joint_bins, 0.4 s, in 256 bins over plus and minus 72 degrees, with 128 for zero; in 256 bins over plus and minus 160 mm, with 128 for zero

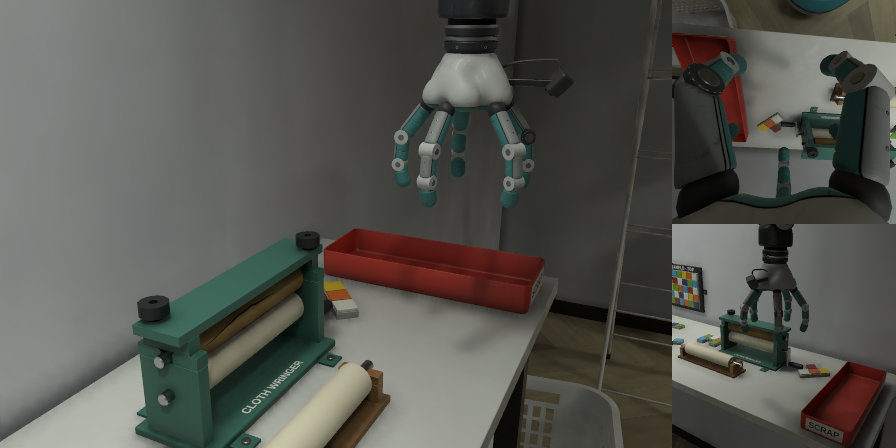R joints 24 26 111 0 43 -62, 511 -197 218, -1 0 -100, 78 63 -1, 131, tips 0 -74 147, 69 -23 147, 43 59 147, -43 59 147, -69 -23 147. Torso joints 793. Camera 327 531 409, 41 -85 -32, -90 -44 0

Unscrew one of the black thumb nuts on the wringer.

123 134 120 129 130 206 166 128 135 128 118 131 128 121 120 128 134 120 128 138 131 128 128
